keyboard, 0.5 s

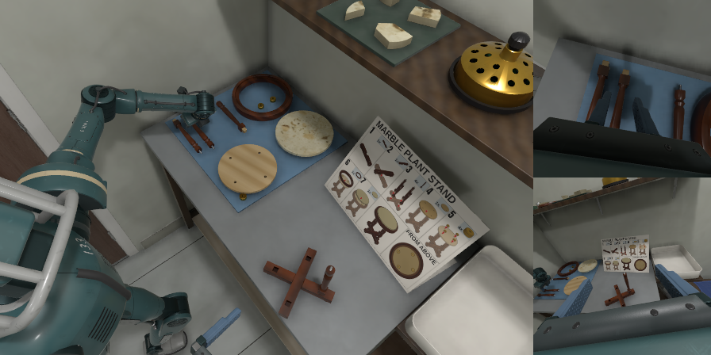R -13 631 111, 64 29 71, 74 -1 -67, 110. L -268 1008 930, -34 82 46, 79 -1 61, 38. Base. Camera 1073, -1 83 56, 100 1 0

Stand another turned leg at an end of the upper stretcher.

L> a6 f33 w7
